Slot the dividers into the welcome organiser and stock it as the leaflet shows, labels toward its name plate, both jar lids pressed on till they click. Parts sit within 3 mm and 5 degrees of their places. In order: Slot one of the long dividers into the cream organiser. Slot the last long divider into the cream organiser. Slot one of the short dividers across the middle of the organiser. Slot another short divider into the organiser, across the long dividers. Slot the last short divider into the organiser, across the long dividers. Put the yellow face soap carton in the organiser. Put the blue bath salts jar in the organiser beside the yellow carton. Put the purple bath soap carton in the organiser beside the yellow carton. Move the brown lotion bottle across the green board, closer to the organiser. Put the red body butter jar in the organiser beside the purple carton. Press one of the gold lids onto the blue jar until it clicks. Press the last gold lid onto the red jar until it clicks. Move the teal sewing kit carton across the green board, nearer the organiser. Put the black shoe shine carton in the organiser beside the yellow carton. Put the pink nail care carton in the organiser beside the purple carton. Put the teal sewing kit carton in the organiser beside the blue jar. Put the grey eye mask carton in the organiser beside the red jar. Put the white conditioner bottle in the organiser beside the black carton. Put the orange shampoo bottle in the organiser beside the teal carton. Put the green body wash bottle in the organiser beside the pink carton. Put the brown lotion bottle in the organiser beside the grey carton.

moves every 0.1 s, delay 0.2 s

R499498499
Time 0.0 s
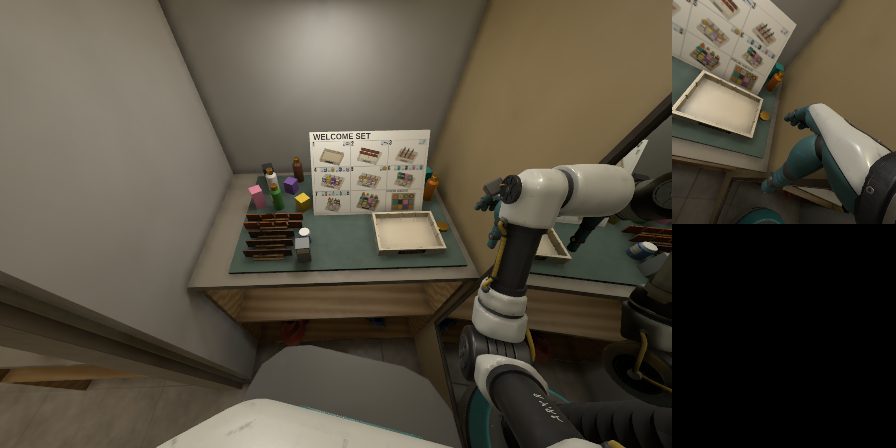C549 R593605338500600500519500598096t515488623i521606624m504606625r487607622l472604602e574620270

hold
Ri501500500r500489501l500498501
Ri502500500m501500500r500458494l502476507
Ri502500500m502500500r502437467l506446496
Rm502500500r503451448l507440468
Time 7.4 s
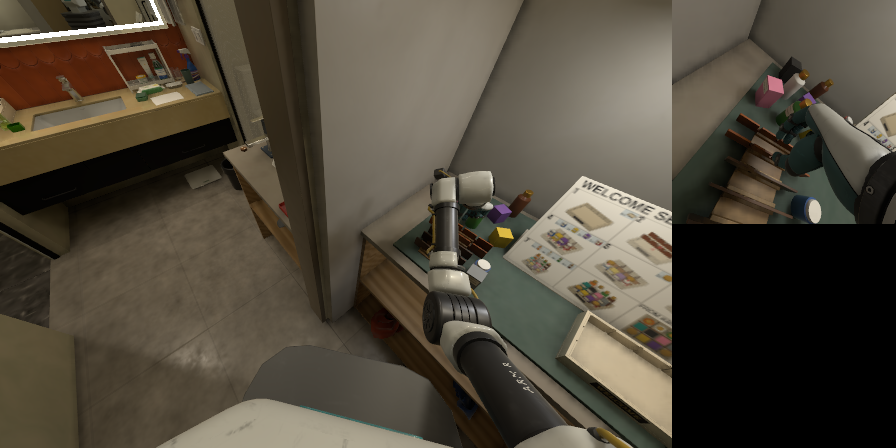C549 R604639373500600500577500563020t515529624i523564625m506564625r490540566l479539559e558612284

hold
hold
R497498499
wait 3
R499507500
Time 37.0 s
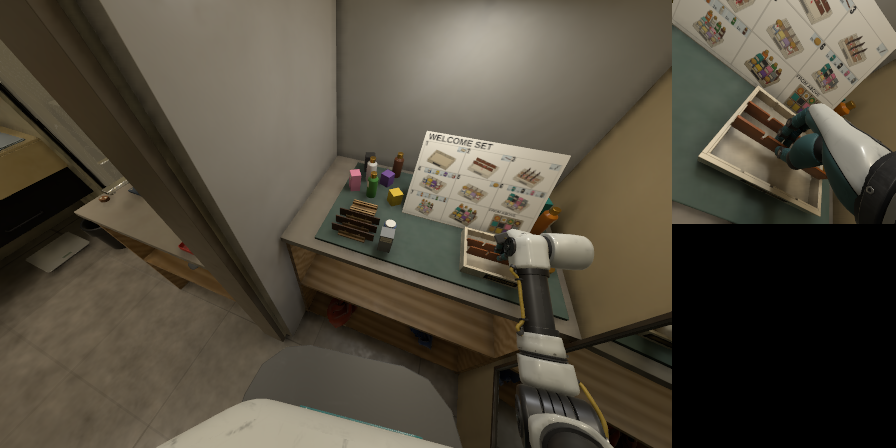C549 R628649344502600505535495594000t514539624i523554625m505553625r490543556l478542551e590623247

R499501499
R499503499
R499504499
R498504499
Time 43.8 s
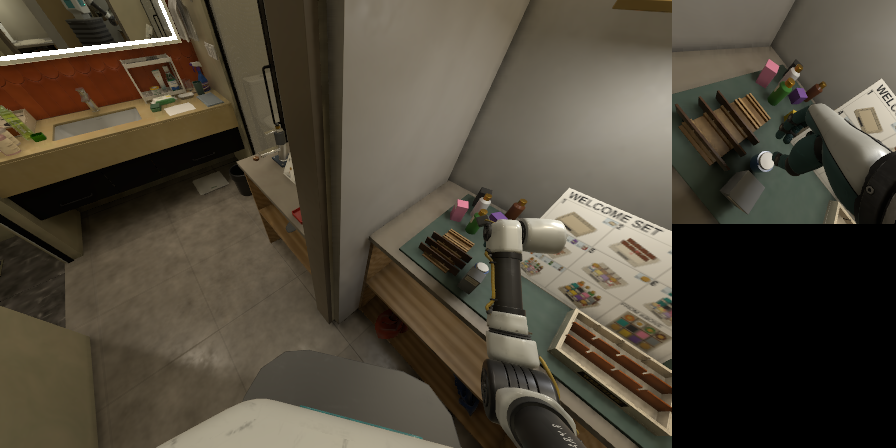C548 R621645351500600502548498588020t515529624i524564625m507564625r490540566l478539560e581624259

hold
hold
hold
hold
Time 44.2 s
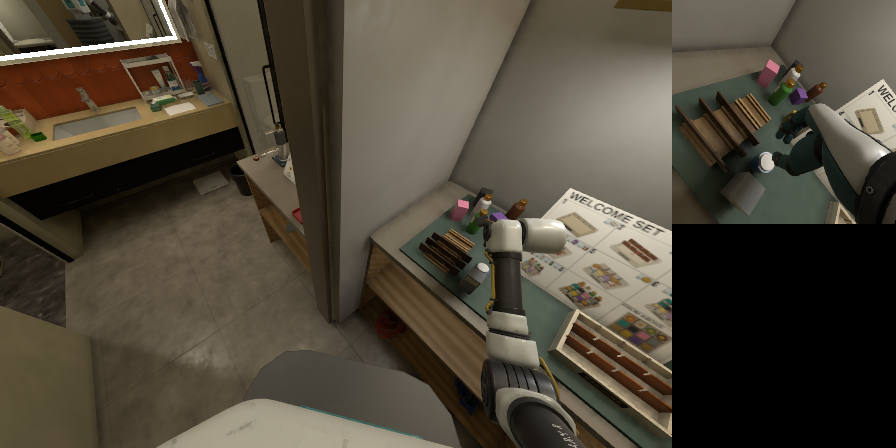C548 R621645351500600502548498588020t515529624i524564625m507564625r490540566l478539560e581624259

hold
R492506505499504500500
R485514511499509500500
R475522518498513500500
R470524522499516500500
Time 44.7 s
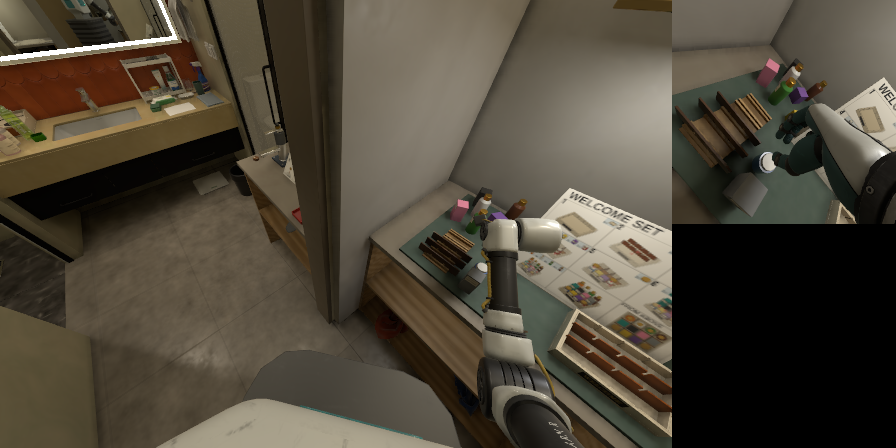C548 R619648353500600501553499585020t515529624i524564625m507564625r490540566l478539560e576624262

R467524525499517500500
R468522525500517500500
R472517521500514499500
R480511515501510499500
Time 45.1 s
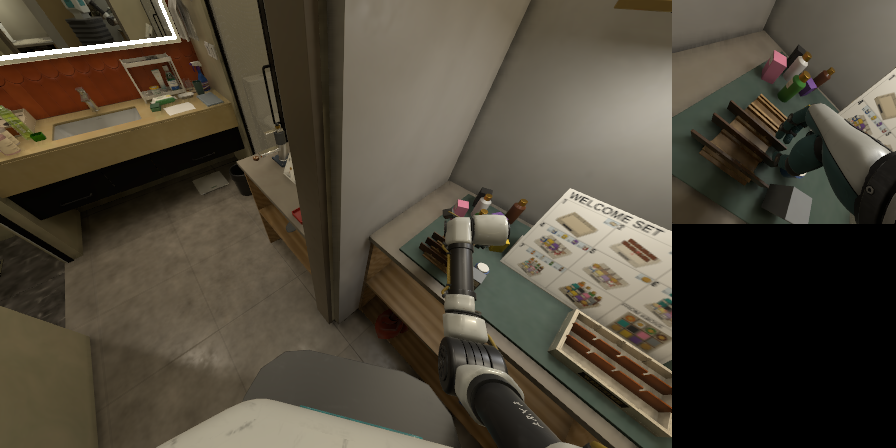C548 R609657361499600499569501573020t515529624i524564625m507564625r490540566l478539560e565624269

R488505508
R495500502501502499500
hold
hold
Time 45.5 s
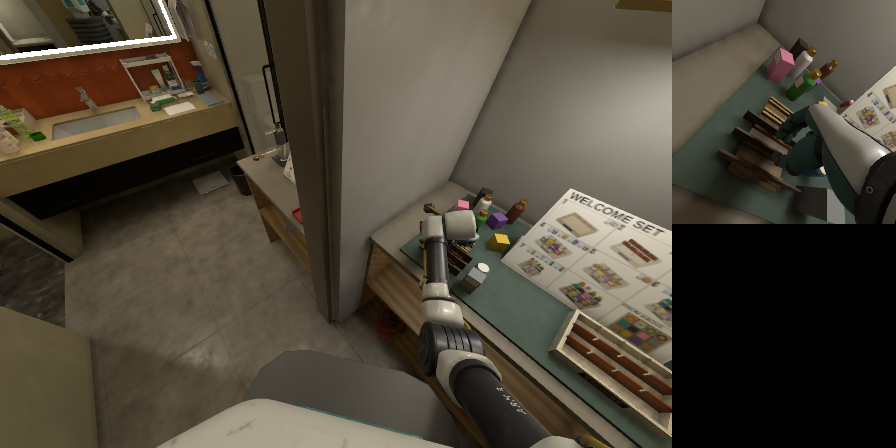C548 R602661366500600500577500564020t515529624i524564625m507564625r490540566l478539560e557621275

hold
R499507499
R499515499
R500518499
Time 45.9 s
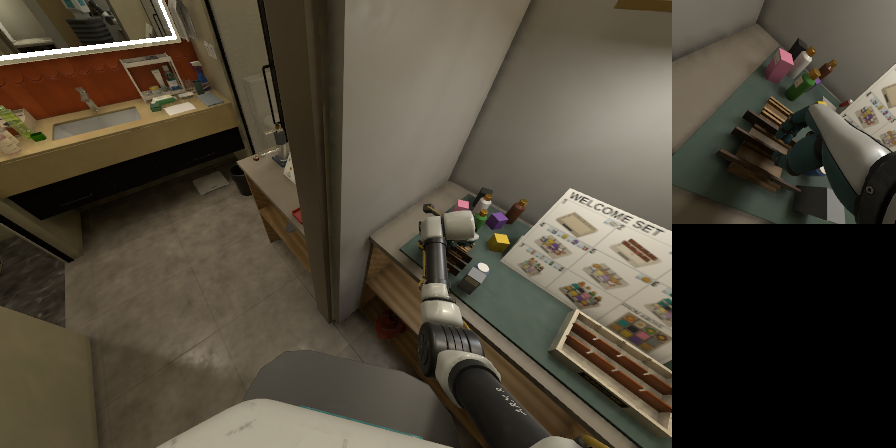C548 R602662366501600500577499564020t515529624i524564625m507564625r490540566l478539560e556622275

R500514499
R499508499
hold
hold
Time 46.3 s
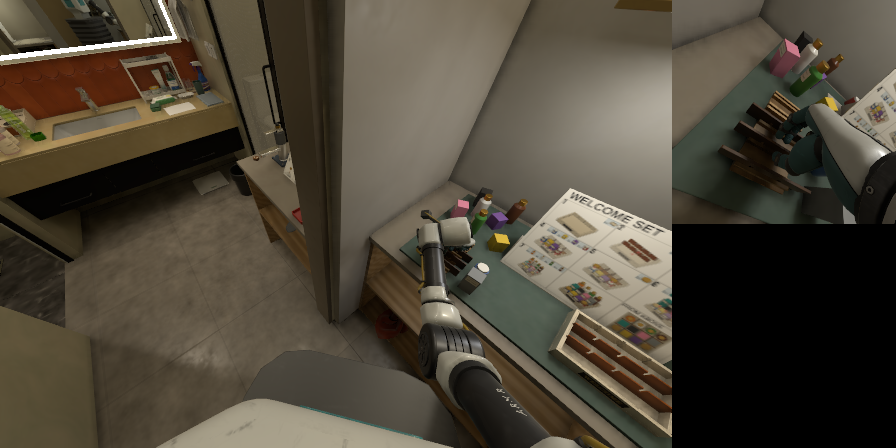C548 R602668366500600500577500564020t515529624i524564625m507564625r490540566l478539560e556622275

hold
Rt500505500i500495500m500495500
hold
Rt500505500i500495500m500494500
Rt500505500i500495500m500494500
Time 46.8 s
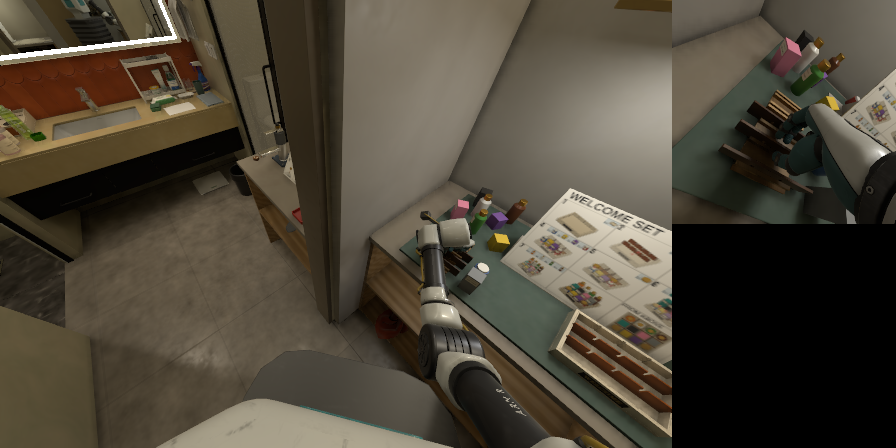C548 R602669366501600500577500564017t515530624i524563625m507563626r490540566l478539560e556622274

Rt500504500i500495500m500494500
Rt500505500i499495500m500494500
Rt500505500i499494500m500495500
Rt500504498i499498499m499498498
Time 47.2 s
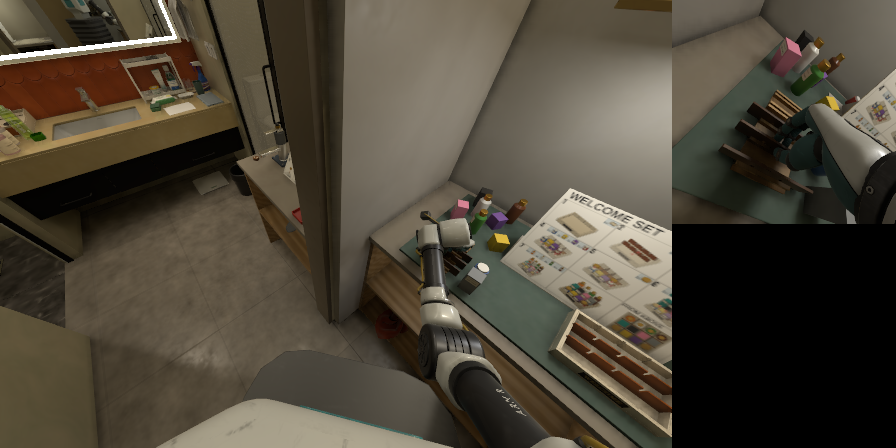C548 R602669366500600500577500564004t515537625i524556626m507555626r490540566l478539560e556622274

R499499499t501509496i499497498m499496497r500500498l501501498
Rt502515494i499495497m499494496r500500497
Rr500500497l501500497
Rm500493497r500500497l500500497
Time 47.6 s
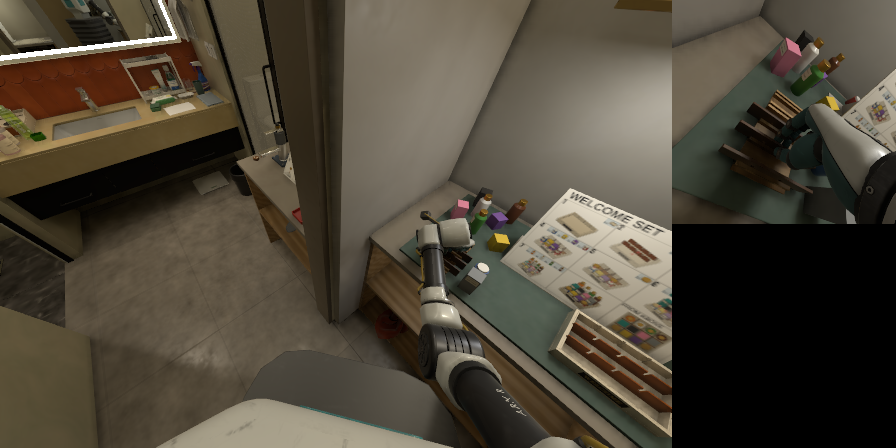C548 R602669366500600500577500564001t515538624i523554625m506553625r490540566l479539559e556622274

Rr500500497
Rr500500497l500500498
Rt501513495m499493496r500500497l501501498
R499497500
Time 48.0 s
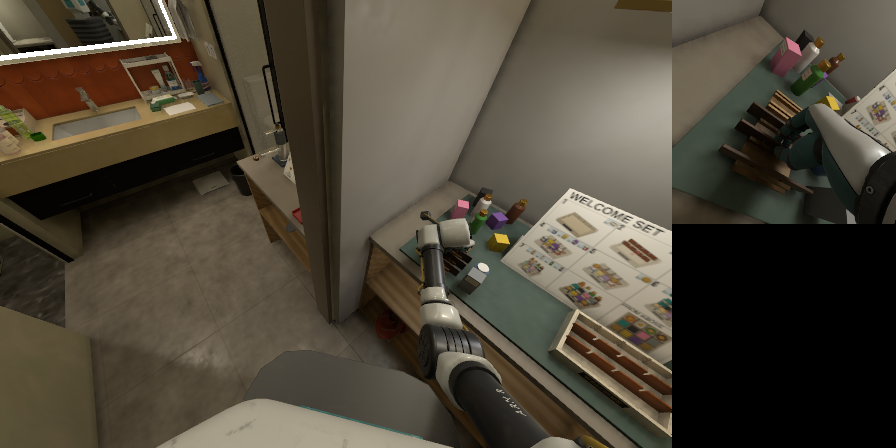C548 R602669366501600500577500564000t515539624i524553625m507553626r490540561l479540555e556622274

R499490500r500501497l500501498
R499481499
R500468498
R504460494500501500500r500501499l500501498
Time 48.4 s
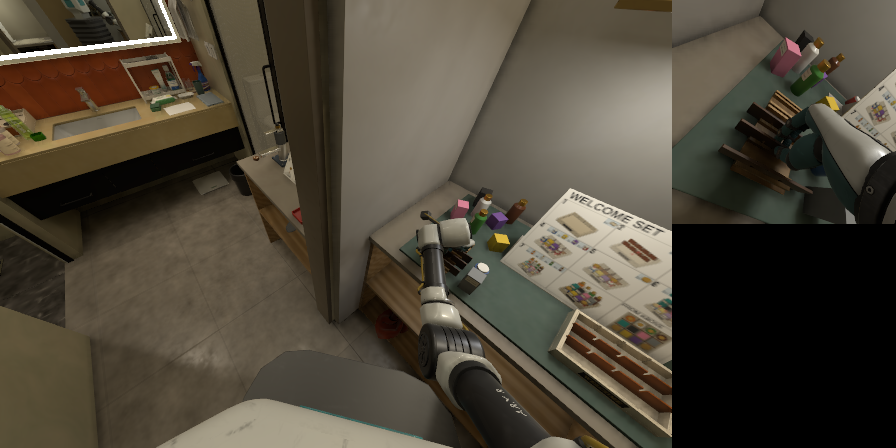C548 R602668366501600500577500564000t515539624i524553625m507553625r490540558l479541553e556622274

R516461483499502500500
R528468470499504500500
R537479461499507500500i498494498r499501499
R540486457499511500500
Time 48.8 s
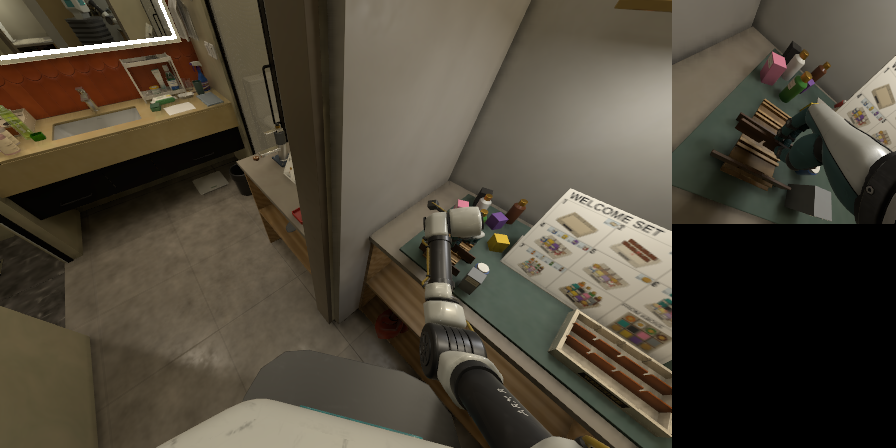C548 R605654364501600500578499563000t515539624i524554625m507553625r490541557l478542551e558622274

R540493457499515500500
R537495459500518500500
R531496466500517500500
R522497475500513500500
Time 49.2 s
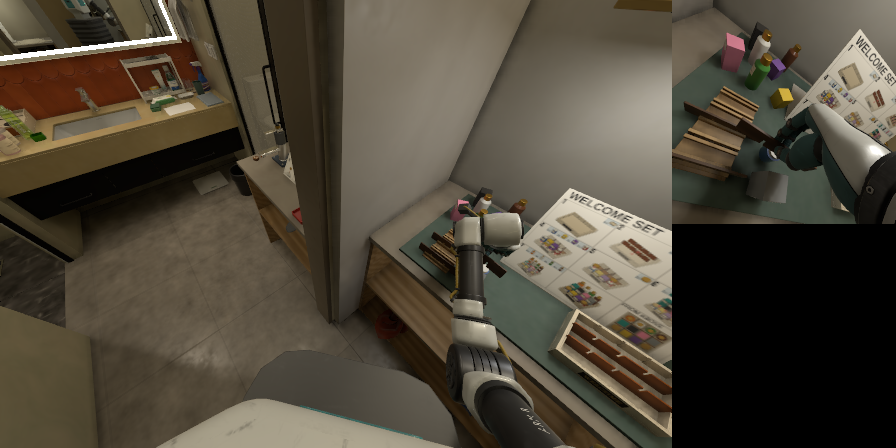C548 R620649348500600499586500552000t515539624i523554625m506553625r490542556l478542551e569625265

R511498486499508500500
hold
R500498499
hold
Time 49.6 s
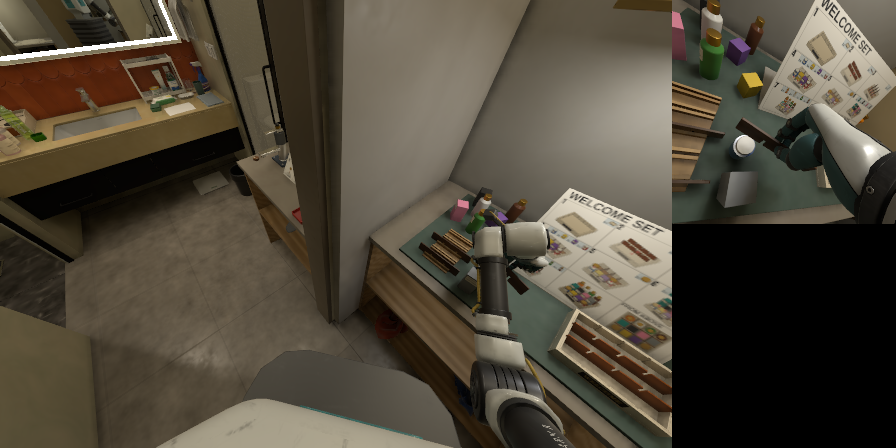C548 R630649337500600499594501534000t515539624i523554625m506553625r490542556l478542551e577626259

hold
R508499490500506499500
R518500479501513499500
R529501467501520499500
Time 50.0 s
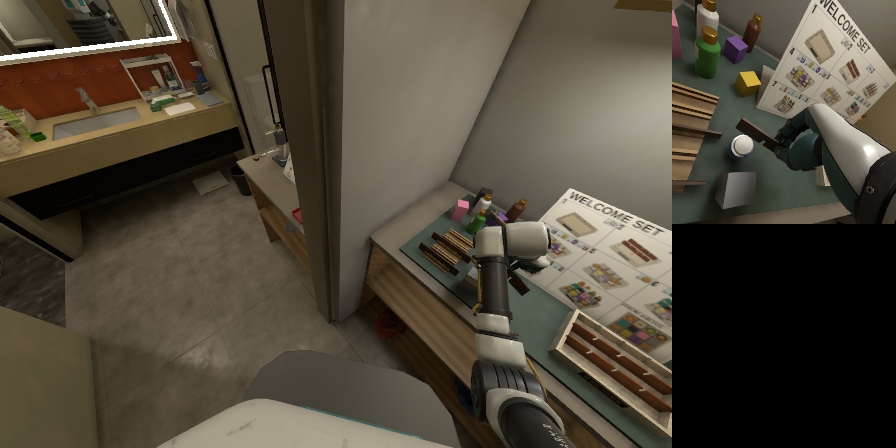C548 R630649337500600499594501534000t515539624i523554625m506553625r490542556l478542551e577625259

R535501461501524499500
R538500458500526498500
R538500458500526498500t500512496i499493497r500501500
R538499458499526498500
